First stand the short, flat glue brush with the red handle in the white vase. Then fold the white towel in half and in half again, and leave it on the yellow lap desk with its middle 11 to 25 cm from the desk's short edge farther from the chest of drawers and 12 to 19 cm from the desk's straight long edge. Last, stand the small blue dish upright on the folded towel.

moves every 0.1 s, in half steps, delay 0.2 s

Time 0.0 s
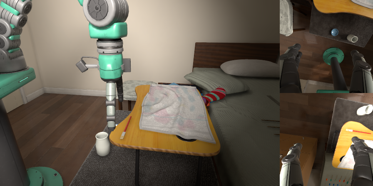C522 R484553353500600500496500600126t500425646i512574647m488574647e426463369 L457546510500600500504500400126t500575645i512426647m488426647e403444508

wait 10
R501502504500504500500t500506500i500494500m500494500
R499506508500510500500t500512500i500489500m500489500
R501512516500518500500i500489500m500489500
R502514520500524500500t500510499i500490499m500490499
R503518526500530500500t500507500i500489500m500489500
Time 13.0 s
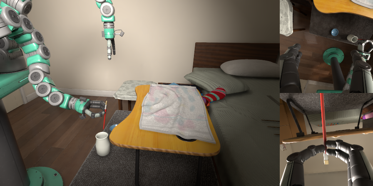C522 R459602436597519485516496599001t500488630i512506631m488506631e367540480 L457546510500600500504500400126t500575645i512426647m488426647e403444508

hold
hold
hold
R500508500
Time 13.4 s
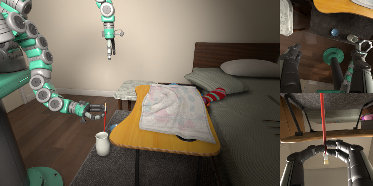C522 R458604437598514486514500599001t500488630i512506631m488506631e369545480 L457546510500600500504500400126t500575645i512426647m488426647e403444508

R498518500
R494532501
R492542503
R491550504
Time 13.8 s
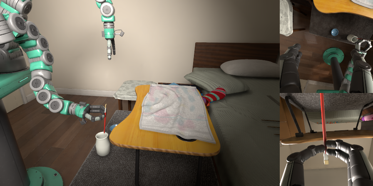C522 R458607437598514486514500599001t500488630i512506631m488506631e370546480 L457546510500600500504500400126t500575645i512426647m488426647e403444508

R491554504
R492554501
R492554499
R490552500
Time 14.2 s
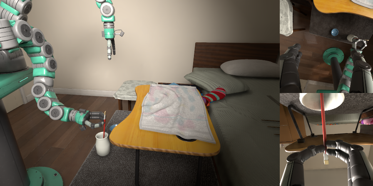C522 R456617437598514486515500599001t500488630i512506631m488506631e374553478 L457546510500600500504500400126t500575645i512426647m488426647e403444508

R492548503
R494536503
R496524499
R498512498
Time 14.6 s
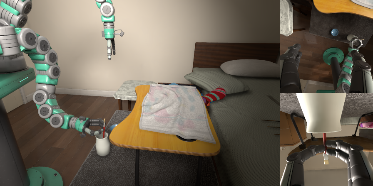C522 R454628438598514486514500599001t500488630i512506631m488506631e378561476 L457546510500600500504500400126t500575645i512426647m488426647e403444508

hold
hold
hold
Rt500504499i500498500m500498501
Rt500493508i500510510m500511510
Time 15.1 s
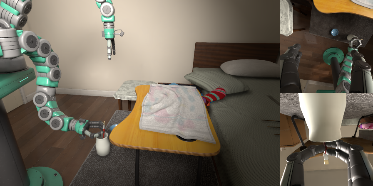C522 R454630438598514486514500599001t500488630i512506631m488506631e379564474 L457546510500600500504500400126t500575645i512426647m488426647e403444508

Rt500466519i500534520m500535520
Rt500442516i500555516m500555516
Rt500448508i500551508m500551508
Rt500465498i500534499m500534499
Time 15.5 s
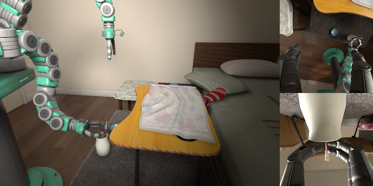C522 R454630438598514486514500599018t500481639i512516641m488516641e379564474 L457546510500600500504500400126t500575645i512426647m488426647e403444508

Ri500518497m500518497
Rt500494498i500512497m500511497
Rt500496499
hold
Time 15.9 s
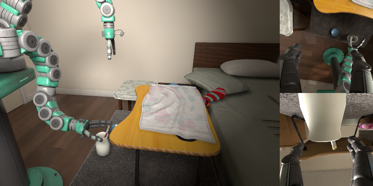C522 R454630438598514486514500599122t500428647i512567649m488567649e379564475 L457546510500600500504500400126t500575645i512426647m488426647e403444508

R498494500t500505499i500495499m500496499 Lt500494500i500506500m500506500
R498482500t500512500i500489500m500489500 Lt500489500i500511500m500511500
R496460501t500512500i500489500 Lt500488500i500512500m500512500
R494438501t500510499i500490499m500490499e452456525 Lt500490500i500511500m500511500
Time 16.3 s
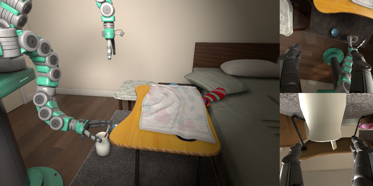C522 R454630438598514486514500599126t500425646i512573647m488573647e379563475 L457546510500600500504500400126t500574646i512427647m488427647e403444508

R492418503498500502500t500508499i500490499m500490499 L502502500t500493500i500511500m500511500
R494404503501502504500t500506500i500489500m500490500 L504504501t500494500i500511500m500511500
R500400500501502508500t500506500i500488500m500489500 L513508502t500495500i500511500m500511500
R509404496502502514500t500506500i500488500m500488500e464408515 L521516504t500494500i500511500m500511500
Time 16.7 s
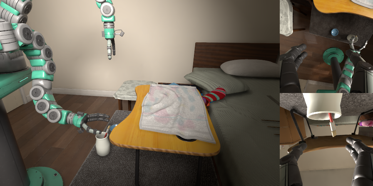C522 R453618438598515487514500599101t500440645i512558647m488558647e370555479 L457546510500600500504500400102t500560646i512442647m488442647e403444508

R515416493502500520500t500507500i500488500m500489500e480400502 L529524505t500493500i500511500m500511500
R517430493502500524500t500508500i500488500m500489500 L536528508t500492500i500511500m500511500
R522438488501502526500t500508500i500488500m500488500 L542528507t500491500i500512500m500512500
R524442486501502528500t500509500i500488500m500488500 L544528506501502496500t500491500i500512500m500512500
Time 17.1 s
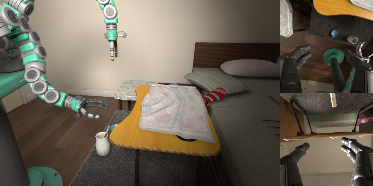C522 R454599437596525487513500599081t500447645i512545647m488545647e360537482 L461549511500600500504500400082t500554646i512455647m488455647e407447509

R523446484501502528500t500509500i500495500m500490500 L540530507501502494500t500491500i500506500m500506500
R521448484501502528500t500509500i500495500m500495500 L540530507501502492500t500492500i500505500m500505500
R526448485503500530500t500511500i500497500m500496500 L542528509503504491500t500490500i500504500m500504500
R530448484504500532500t500502500 L544530508502504489500t500496500i500501500m500501500
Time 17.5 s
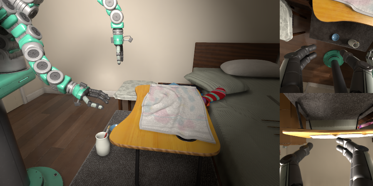C522 R458587434589544487513502599058t500457645i512532647m488533647e363514477 L470555513501600500503500400059t500543646i512467647m488467647e415454510

R540454483504498534500t500511498i500489498m500489498 L548534508502504487500t500492498i500508498m500508498
R551464479506496535500t500504500i500499500m500499500 L552538509502504487500t500497500i500501500m500501500
R563482466507494537500t500505500 L552538509504506489500t500497500i500501500m500501500
R576496462509494537500 L550538509503504491500t500490498i500506499m500506499
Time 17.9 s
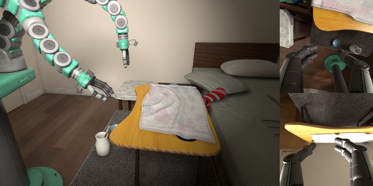C522 R464577431577563488513503599046t500465645i512528647m488528647e378484462 L480562514507600501500501400048t500535646i512470647m488470647e420461510

R586508456509494537500 L550538509501504492500t500497500i500499500m500499500
R587514454508494535500 L550536509501502492500
R581518453508496533500 L548530508503502491500
R574516458507496529500 L542532507503502493500
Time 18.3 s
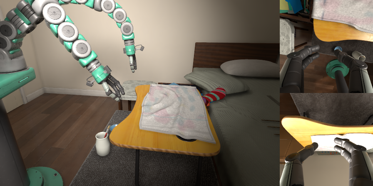C522 R479576424557582494509501600041t500470645i512528647m488528647e404467432 L491570517513599503497503400035t500527645i512475646m488475646e427470511

R569518463507496527500 L540532507501504494500
R563516466507498525500 L538524507501502494500
R559516467504498524500 L536522508501502494500
R548514475504498520500 L527522505
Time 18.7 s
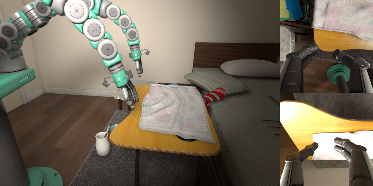C522 R495579414537593500507498600041t500470645i512528647m488528647e424471408 L500577518518598503495504400041t500529645i512472646m488472646e432479512

R536508485502498514500e544536494 L521518504
R521506492501498508500 L514508501
R508504497
L500500500500500498500
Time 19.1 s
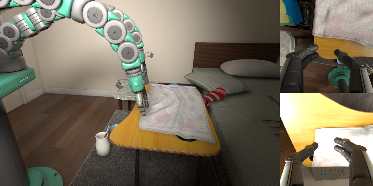C522 R505582408523597503506495600041t500470645i512528647m488528647e435481404 L507581519520598504495505400041t500530645i512471646m488471646e436485513

hold
R500500502 L500500498
L500498500
hold
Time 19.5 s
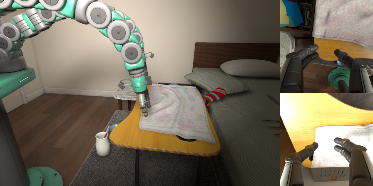C522 R506582408521598504505495600041t500470645i512528647m488528647e437482403 L507581519521598504495505400041t500530645i512471646m488471646e436486513

hold
L500498500
hold
hold
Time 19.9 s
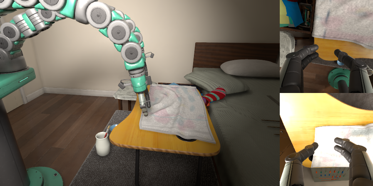C522 R506582408521598504505495600041t500470645i512528647m488528647e437482404 L507581519521598504495505400041t500530645i512471646m488471646e436486513

R500502498
R500508498
R500518498
R500530498
R499542496500502502500
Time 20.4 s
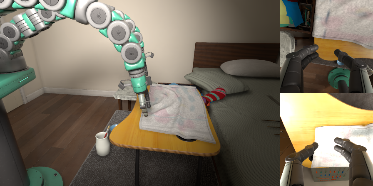C522 R506583408521598504505495600041t500470645i512528647m488528647e437482403 L507581519521598504495505400041t500530645i512471646m488471646e436485513

R499546494
R499544494
R499536496
R500526498
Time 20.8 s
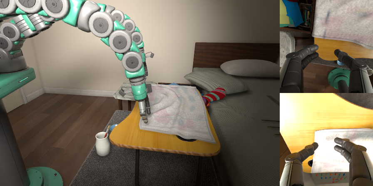C522 R506591407520598503506495600041t500470645i512528647m488528647e439488403 L507581519521598504495505400041t500530645i512471646m488471646e436485513

R502516500
R502508500
R500504500
hold
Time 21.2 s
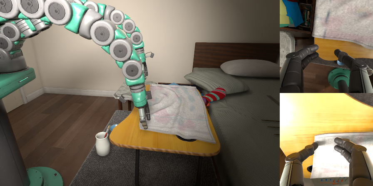C522 R506597407520598504506495600041t500470645i512528647m488528647e440492403 L507581519521598504495505400041t500530645i512471646m488471646e436485513

Ri500501500
R500504500
hold
Rt500500501
R500506500
hold
Rt500503500i500498500m500497500
R500506500502500500500t500505500i500496500m500494500
Rt500505500i500495500
Rt500505500m500494500
Rt500505500i500496500m500494500
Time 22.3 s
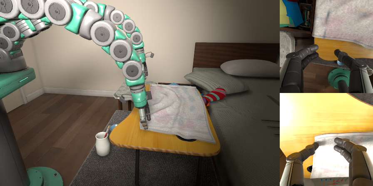C522 R506597407521598503506495600039t500471646i512528646m488527647e440492403 L507581519521598504495505400041t500530645i512471646m488471646e436485513

Rt500505500i500496500m500494500
Rt500505500i500496500m500494500
R500506500t500504500i500496500m500494499
Rt500504500i500496500m500494499
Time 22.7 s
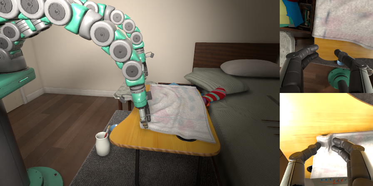C522 R506597407521598504506495600026t500478645i512523646m488519647e440492403 L507581519521598504495505400041t500530645i512471646m488471646e436485513

Rt500504501i500496501m500495500
Rt500504500m500496500
Rt500504500i500496500m500496500
Rt500505500i500495500m500495500
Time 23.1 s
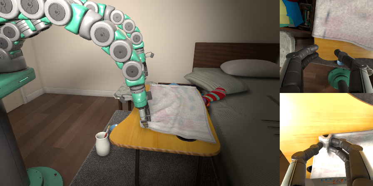C522 R506597407521598504506494600016t500483645i512520646m488513646e440492403 L507581519521598504495505400041t500530645i512471646m488471646e436485513

Ri500495500m500495500
Rt500504500m500495500
Rt500505500i500496500m500495500
Ri500496500m500494500
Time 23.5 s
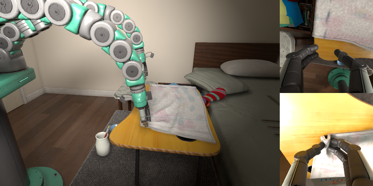C522 R506597407521598504506494600006t500489645i512516646m488509647e440492402 L507581519521598504495505400041t500530645i512471646m488471646e436485513

Rt500505500i500496500m500493499
Rt500501499i500496500
Ri500495500m500497498
R498506498i500495500
Ri500495500
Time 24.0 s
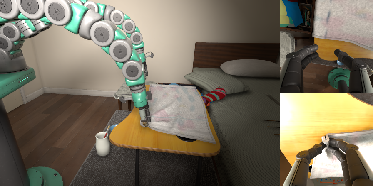C522 R506597407521598504506494600002t500490647i512512647m488507649e440492402 L507581519521598504495505400041t500530645i512471646m488471646e436485513

Rt500501500i500495500
Ri500499500
Rt500511495i500493497m500489495
Rt500522489i500485493m500481491
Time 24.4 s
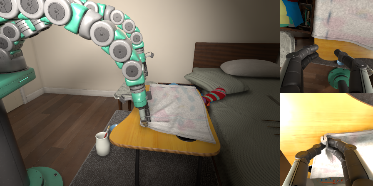C522 R506597407521598504506494600001t500489646i512509647m488507648e440492402 L507581519521598504495505400041t500530645i512471646m488471646e436485513

Rt500528483i500479489m500475487
Rm500476487
hold
hold
hold
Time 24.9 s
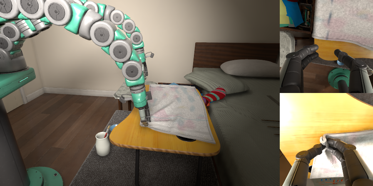C522 R506597407521598504506494600000t500491645i512507646m488506647e440492402 L507581519521598504495505400041t500530645i512471646m488471646e436485513

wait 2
R499502496
R497500492
R493494485
R492488479
R491482471
R487480464498502500500
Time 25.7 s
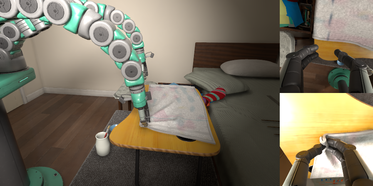C522 R505597405521598504506494600000t500492645i512507646m488506647e440492401 L507581519521598504495505400041t500530645i512471646m488471646e436485513

R484484456498504500500
R481490453496506501500
R478496447496506501500
R476498443496506501500
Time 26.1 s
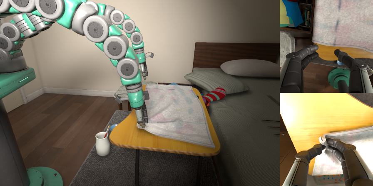C522 R503593398521598503508495600000t500491645i512507646m488506647e437487396 L507581519521598504495505400041t500530645i512471646m488471646e436485513

R475500441496508501500
R477496441496508501500
R483496448496508501500
R484496456496506501500
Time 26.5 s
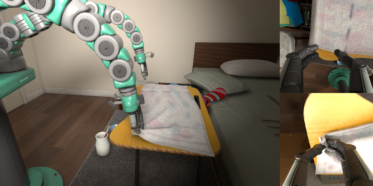C522 R498593386521598500513498599000t500491645i512507646m488506647e434484389 L507581519521598504495505400041t500530645i512471646m488471646e436486513

R486500468496504501500
R490500479
R496500491498502500500
R499500496
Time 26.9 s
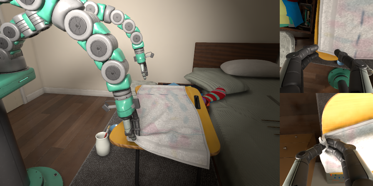C522 R494592377521598496517500599000t500491645i512507646m488506647e432482384 L507581519521598504495505400041t500530645i512471646m488471646e436485513

hold
hold
hold
hold
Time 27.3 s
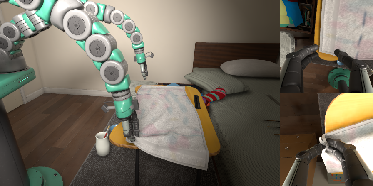C522 R494592375521598495518501598000t500491645i512507646m488506647e432482383 L507581519521598504495505400041t500530645i512471646m488471646e436485513

hold
hold
hold
L500508500
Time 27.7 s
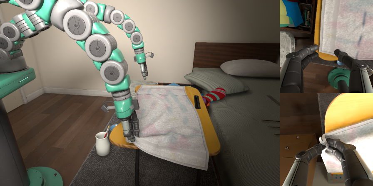C522 R494592375521598495518501598000t500491645i512507646m488506647e432482384 L507581519521598504495505400041t500530645i512471646m488471646e436485513

L498518500
L496534499
L493544497
L493552497502502500500
